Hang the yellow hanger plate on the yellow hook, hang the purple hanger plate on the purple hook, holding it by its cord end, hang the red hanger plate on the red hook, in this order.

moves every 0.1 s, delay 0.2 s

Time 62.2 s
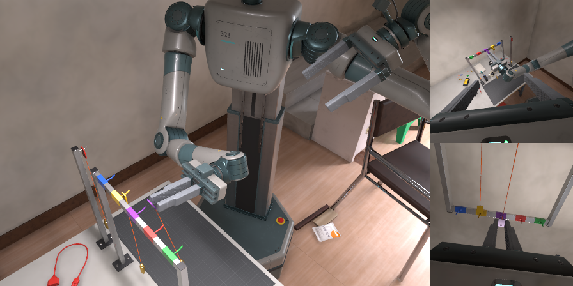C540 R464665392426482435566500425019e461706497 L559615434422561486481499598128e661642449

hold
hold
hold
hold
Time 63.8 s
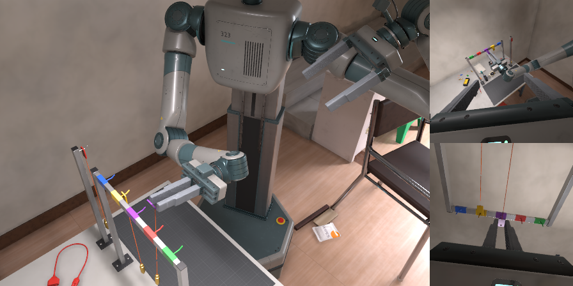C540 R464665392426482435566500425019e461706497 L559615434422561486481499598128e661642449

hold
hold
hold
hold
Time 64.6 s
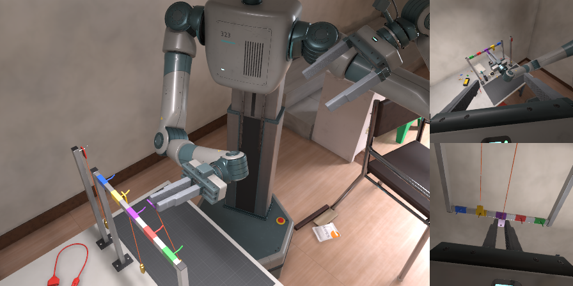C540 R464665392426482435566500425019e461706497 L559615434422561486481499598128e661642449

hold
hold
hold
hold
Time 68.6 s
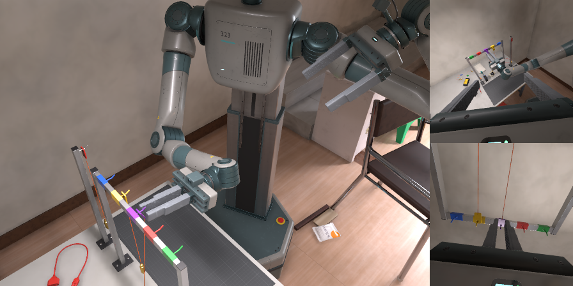C540 R458668387426482435566500425019e458705496 L559615434422561486481499598128e661642449

hold
hold
hold
hold
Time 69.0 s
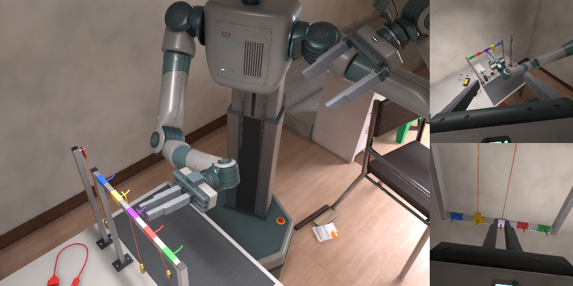C540 R458668387426482435566500425019e458705496 L559615434422561486481499598128e661642449

hold
hold
hold
hold
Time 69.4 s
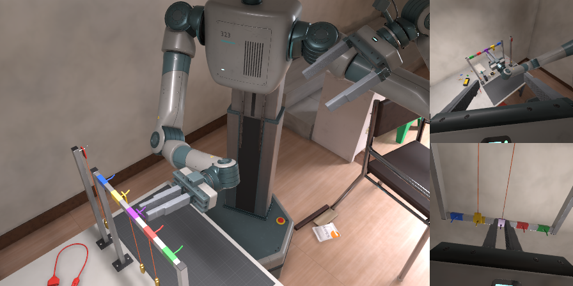C540 R458668387426482435566500425019e458705496 L559615434422561486481499598128e661642449

hold
hold
hold
hold
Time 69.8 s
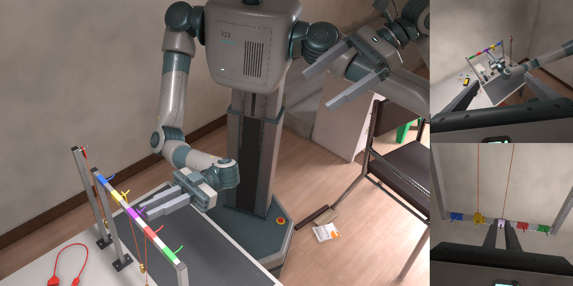C540 R458668387426482435566500425019e458705496 L559615434422561486481499598128e661642449

R499499502499500500513
hold
hold
hold
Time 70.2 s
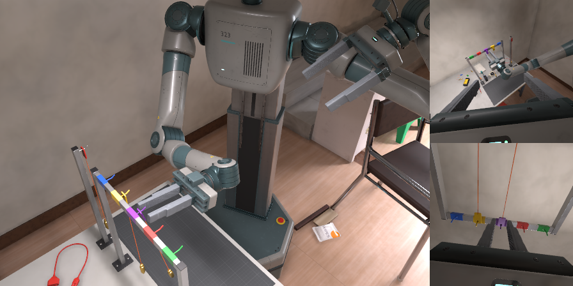C540 R458668387426482435566500425032e458705496 L559615434422561486481499598128e661642449

hold
hold
R503498505500498501500
R508498509500495503500e490503506
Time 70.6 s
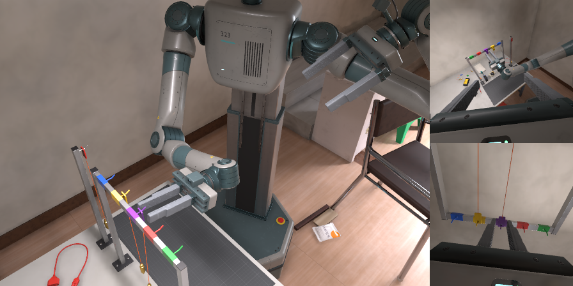C540 R458668387426482435566500425032e458705496 L559615434422561486481499598128e661642449

R515497515498490509500
R520495521495484515512
R523494527494478523500
R523493532493473530500
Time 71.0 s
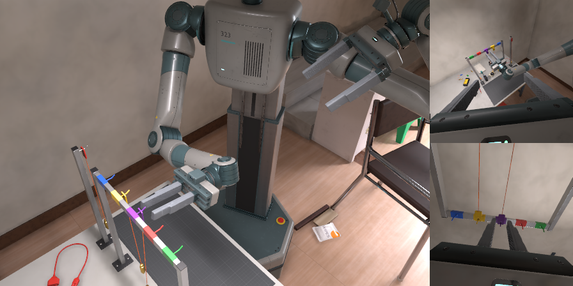C540 R462667390433476429572504431044e453707500 L559615434422561486481499598128e661641449

R517493535495470536500
R508495538496469541500
R497496538499469545500e380453550
R488497538502470548500e379434552
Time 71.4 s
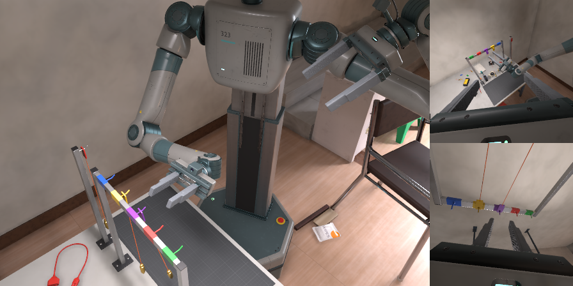C540 R467665400468455417584527453044e427707513 L559615434422561486481499598128e661642449

R479498537506473550500e385418554
R474498537508475551500e397408557
R470498536511477551500e412402557
R469498536514479550500e427400557
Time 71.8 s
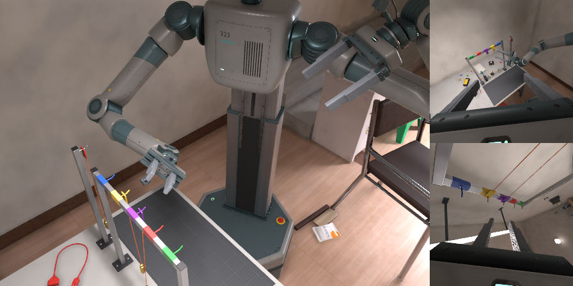C540 R463665410517455413570569478044e392686530 L559615434422561486481499598128e661642449

R468498535516481549500
R469497535518484547500
R473498529516489539500
R479499523513493529500e482438523
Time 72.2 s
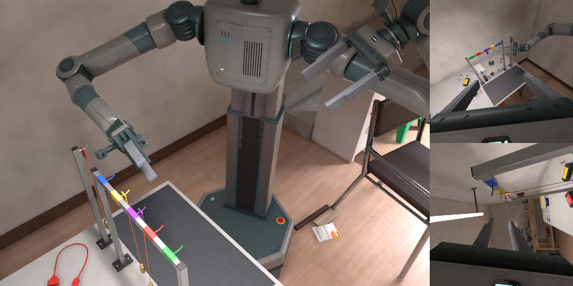C540 R455664421552486415528596502044e372657546 L559615434422561486481499598128e661642449

R485499517511495521500e488442510
R488498514509496517500e492441504 Le500500499
R489498512509497516500e495441502 Le499500498
R488498513509497516500
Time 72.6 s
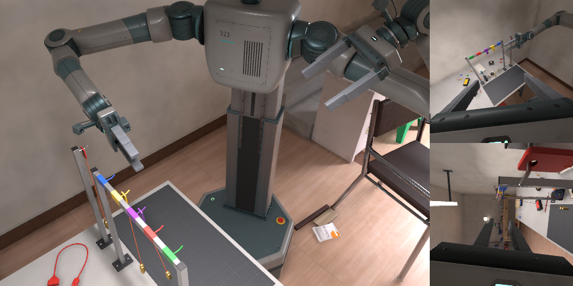C540 R449664427557513419501599516044e367638553 L559615434422561486481499598128e661642449

R488498514509498517500e500447502 Le498501498
R487499514510499517500e500457504
R486498514510500518500
R486498514510500518500
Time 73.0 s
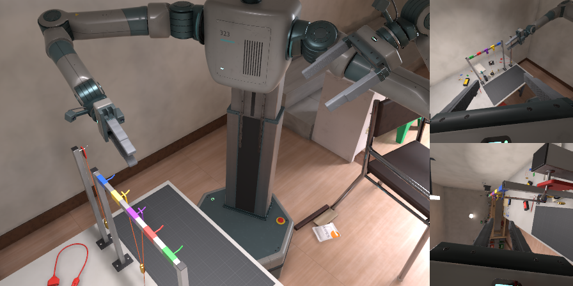C540 R445664430556530423484595525044e366622554 L559615434422561486481499598128e661642449

R482498518513501523500
R478498524517502529500
R473497529520503534500
R470497532521505537500e510451490
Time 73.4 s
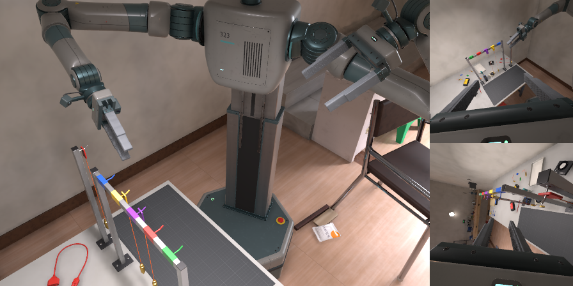C540 R440664435547551428463585537044e367613557 L559615434422561486481499598128e660642449

R468498531520507538500e514448481
R467499529520508539500
R466502524518510538500
R465504518517511537500
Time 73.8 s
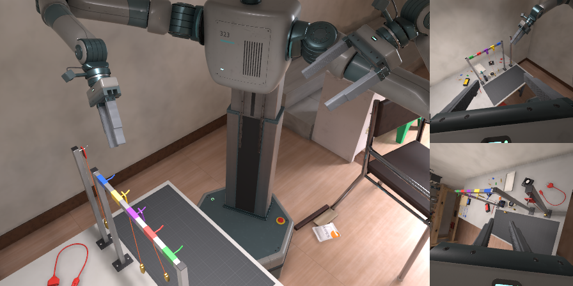C540 R431664444518578440438556555044e370599553 L559615434422561486481499598128e661642449

R466507509515511535500
R469509502513511533500e534463440
R475509497511509529500
R482508494508507524500
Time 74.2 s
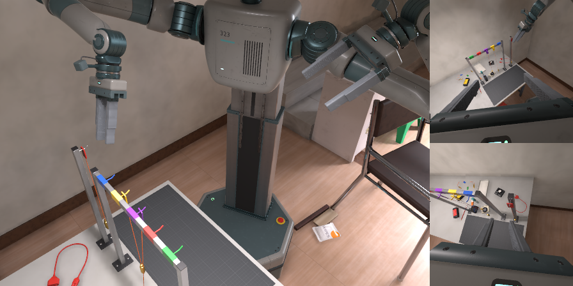C540 R420666448481587454431521569044e377586540 L559615434422561486481499598128e661642449

R489505495505505517500
hold
R497501500
hold
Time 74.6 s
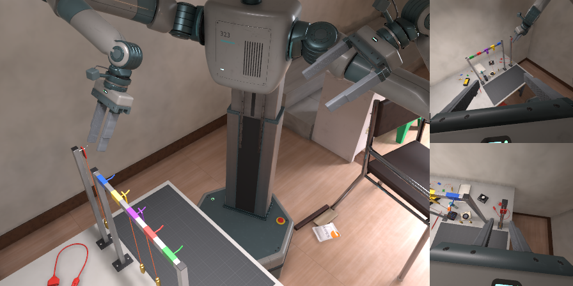C540 R416668446460583463433501575044e385581527 L559615434422561486481499598128e660642449

hold
hold
hold
hold
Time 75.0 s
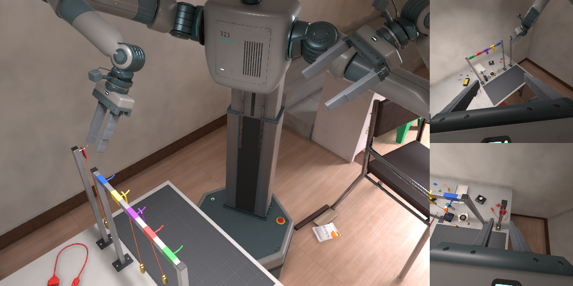C540 R415668446458583463434500575044e386580526 L559615434422561486481499598128e661642449

R501500501
R501501502
hold
hold
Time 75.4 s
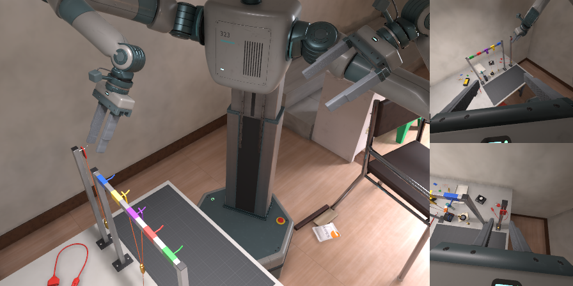C540 R416668446458583463434500575044e386581525 L559615434422561486481499598128e661642449

hold
hold
hold
hold
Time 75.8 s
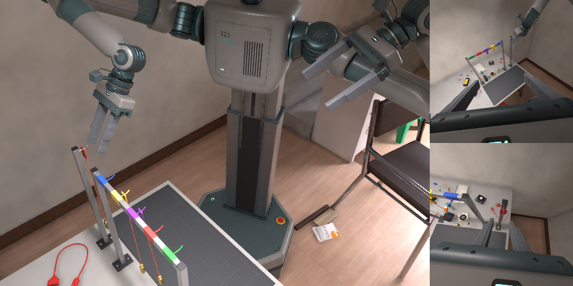C540 R416669446458583463434500575044e386581525 L559615434422561486481499598128e661642449

hold
hold
hold
hold
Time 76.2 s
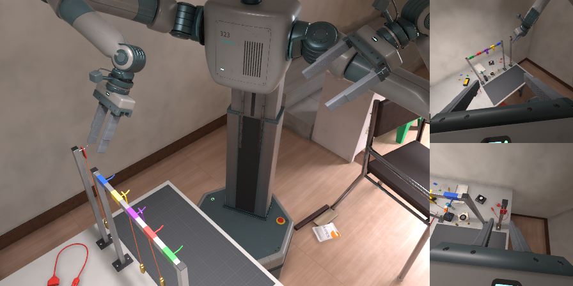C540 R416669446458583463434500575044e386581525 L559615434422561486481499598128e661642449

hold
hold
hold
hold
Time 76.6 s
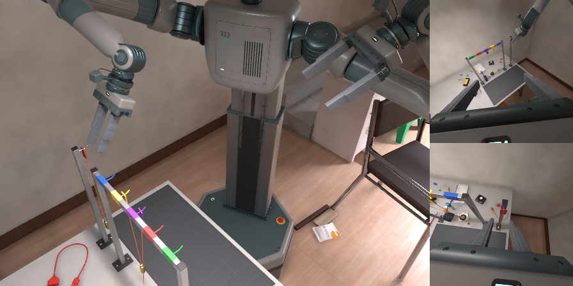C540 R416669446458583463434500575044e386581525 L559615434422561486481499598128e661642449

hold
hold
hold
hold
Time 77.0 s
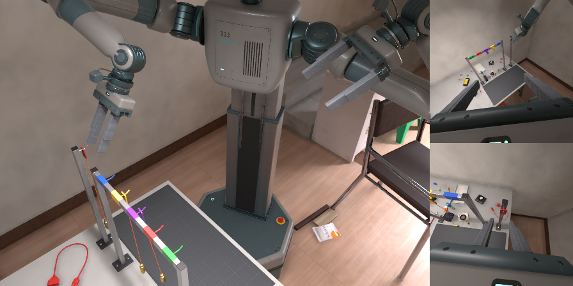C540 R416669446458583463434500575044e386581525 L559615434422561486481499598128e661642449

hold
hold
hold
hold
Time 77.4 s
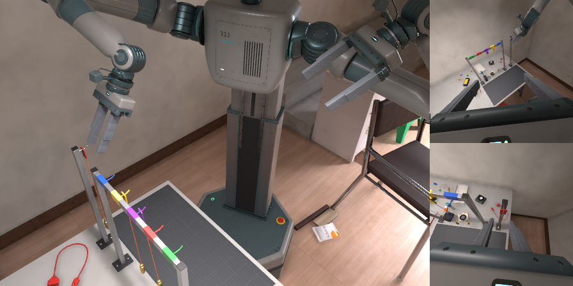C540 R416669446458583463434500575044e386581525 L559615434422561486481499598128e661642449

hold
hold
hold
hold
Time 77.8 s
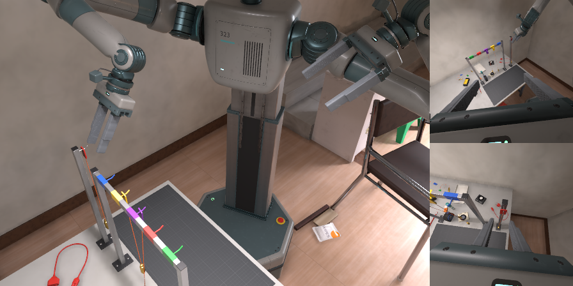C540 R416669446458583463434500575044e386581525 L559615434422561486481499598128e661642449

hold
hold
hold
hold
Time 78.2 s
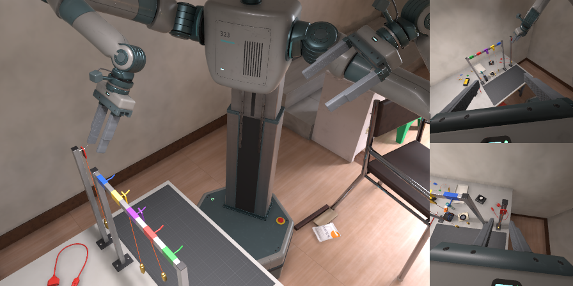C540 R416669446458583463434500575044e386581525 L559615434422561486481499598128e661642449

hold
hold
hold
hold
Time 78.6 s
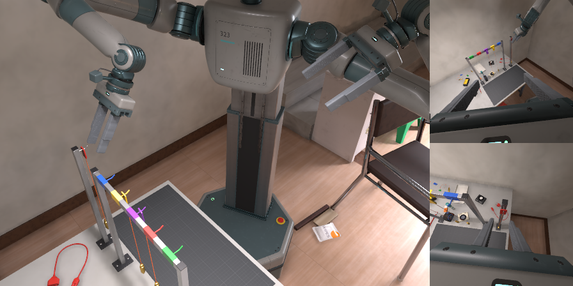C540 R416669446458583463434500575044e386581525 L559615434422561486481499598128e661642449

hold
hold
hold
hold
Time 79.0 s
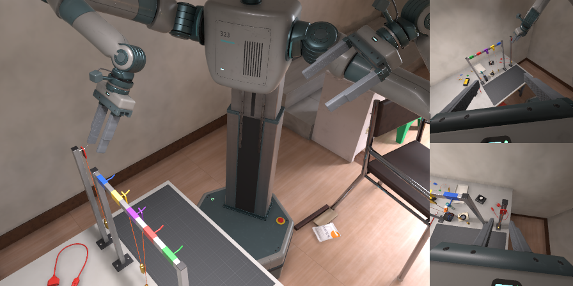C540 R416669446458583463434500575044e386581525 L559615434422561486481499598128e661642449

hold
hold
hold
hold
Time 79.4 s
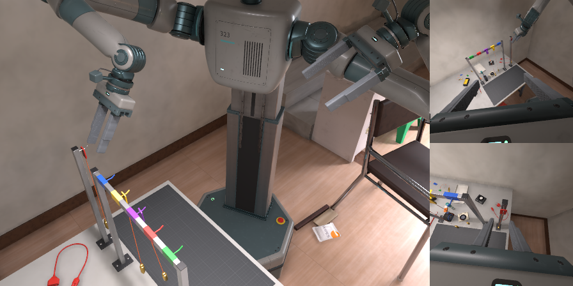C540 R416669446458583463434500575044e386581525 L559615434422561486481499598128e661642449

hold
hold
hold
hold
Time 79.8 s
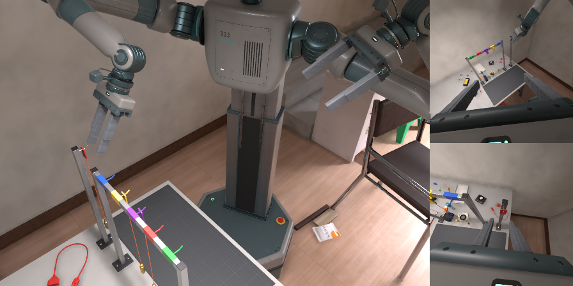C540 R416669446458583463434500575044e386581525 L559615434422561486481499598128e661642449

hold
hold
hold
hold
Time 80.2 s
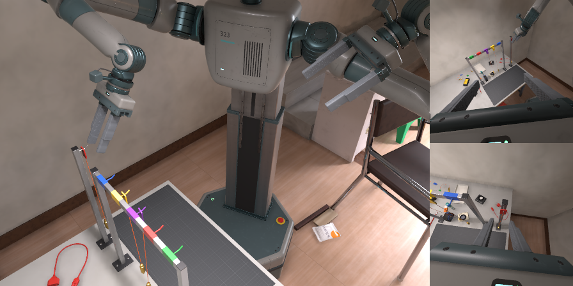C540 R416669446458583463434500575044e386581525 L559615434422561486481499598128e661642449

hold
hold
R493503497500500500490
R488507492
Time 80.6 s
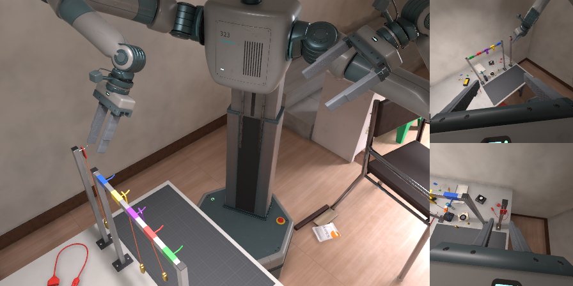C540 R416669446458583463434500575044e386581525 L559615434422561486481499598128e661642449

R484510490
R485510490500500501500
R487509491
R490507493
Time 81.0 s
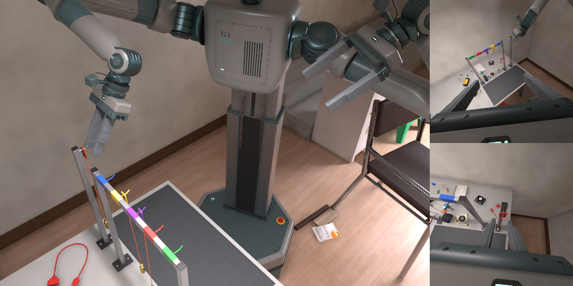C540 R412671443458583463434500575034e385583525 L559615434422561486481499598128e661642449

hold
hold
R498500500
R499500501500500500466
